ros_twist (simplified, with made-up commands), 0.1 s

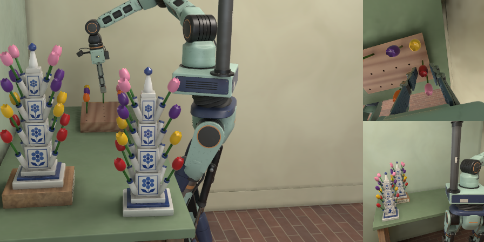R 516 -238 123, -13 -5 -99, 36 -93 0, 40. Base. Camera -264 1878 643, 18 -94 -29, -98 -19 3

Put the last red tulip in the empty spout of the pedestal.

twist: {linear: {x: 0.000, y: 0.000, z: 0.000}, angular: {x: 0.00, y: 0.00, z: 0.00}}
gripper: {position: 0.000}
cmd_vel: {linear: {x: 0.000, y: 0.000}, angular: {z: 0.00}}
